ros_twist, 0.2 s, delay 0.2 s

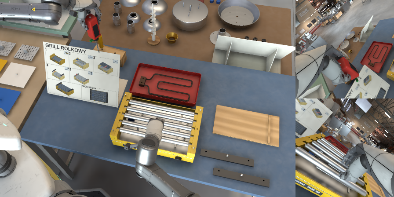R 547 -128 163, 25 12 -96, 85 45 28, 32, tips 15 26 134, 25 74 135, 7 75 135, -11 75 131. L 643 298 479, 0 0 -100, -100 0 0, 36, tips 14 -24 134, 26 -75 135, 7 -76 135, -11 -47 60. Base. Camera 148 -504 1280, 38 39 -84, 66 -75 -4

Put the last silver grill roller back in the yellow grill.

right_twist: {linear: {x: 0.000, y: 0.000, z: 0.000}, angular: {x: 0.00, y: 0.00, z: 0.00}}
right_gripper: {position: 0.069}
right_thumb: {thumb_x: -0.012, thumb_y: -0.085, thumb_z: -0.011}
right_index: {index_x: -0.022, index_y: 0.070, index_z: -0.013}
right_middle: {middle_x: 0.003, middle_y: -0.041, middle_z: -0.152}
right_ring: {ring_x: 0.001, ring_y: -0.059, ring_z: -0.173}
left_twist: {linear: {x: 0.000, y: 0.000, z: 0.000}, angular: {x: 0.00, y: 0.00, z: 0.00}}
left_gripper: {position: 0.021}
left_thumb: {thumb_x: 0.000, thumb_y: 0.000, thumb_z: 0.000}
left_index: {index_x: 0.000, index_y: 0.000, index_z: 0.000}
left_middle: {middle_x: 0.000, middle_y: 0.000, middle_z: 0.000}
left_ring: {ring_x: 0.000, ring_y: 0.000, ring_z: 0.000}
cmd_vel: {linear: {x: 0.000, y: 0.000}, angular: {z: 0.00}}
